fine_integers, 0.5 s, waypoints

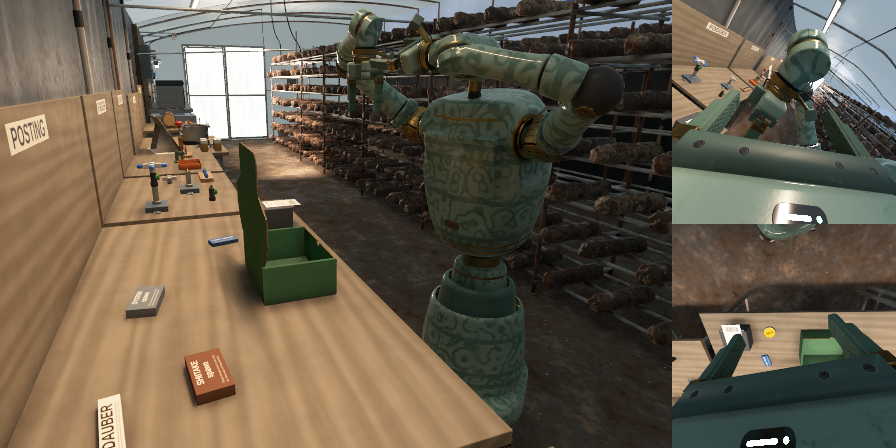R 419 -122 395, 0 0 -100, 0 100 0, 110. L 419 -9 532, 5 -100 8, -90 -1 44, 110. Base. Camera 1186 932 457, -51 -80 -30, -84 54 0
41860,-12231,39471,-38,31413,24,11000,41881,-882,53244,13470,-7959,9256,11000,0,0,0

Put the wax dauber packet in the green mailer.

41899,-12245,39457,-36,31417,24,11000,54894,5061,50256,14019,5830,5030,11000,0,0,0
